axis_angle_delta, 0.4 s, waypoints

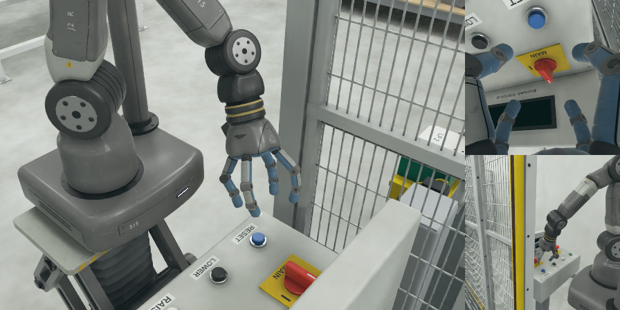R 311 104 1061, 44 -17 -88, 85 40 34, 78, tips 0 -46 123, 46 0 123, 0 46 123, -46 0 123. Camera 648 -358 1568, -53 60 -60, 75 66 0

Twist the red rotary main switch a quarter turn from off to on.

position: 0.6 -0.3 -0.1; rotation: 0.11 0.84 0.53 2.3; gripper: 7.1; thumb: 0.0 0.7 0.0; index: -0.7 0.0 0.0; middle: 0.0 -0.7 0.0; ring: 0.6 0.0 0.0
